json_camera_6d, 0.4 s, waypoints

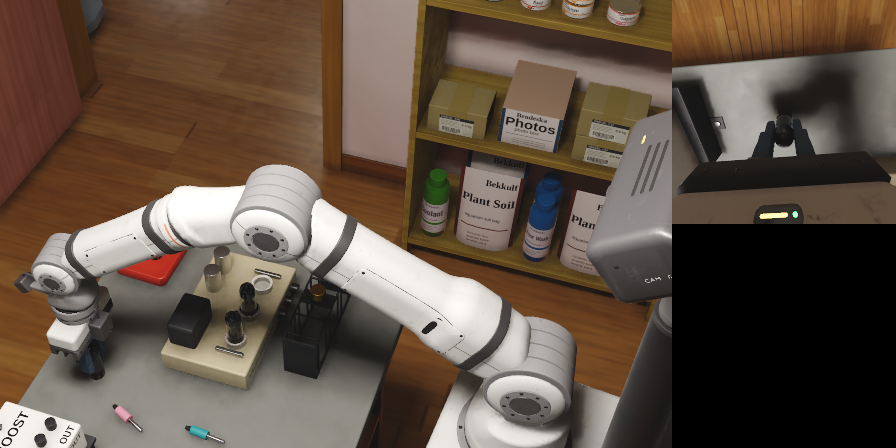R -386 211 1555, 0 69 72, 31 -69 66, 24. Base. Camera 2162, 0 -69 -73
{"arm": {"position": [-0.386, 0.211, 1.555], "rotation": [-0.950, -0.223, 0.219, 0.312, -0.687, 0.656], "gripper": 0.024}, "base": [0.000, 0.000, 0.000]}

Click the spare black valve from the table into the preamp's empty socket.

{"arm": {"position": [-0.375, 0.153, 1.503], "rotation": [-0.950, -0.223, 0.219, 0.312, -0.687, 0.656], "gripper": 0.000}, "base": [0.000, 0.000, 0.000]}
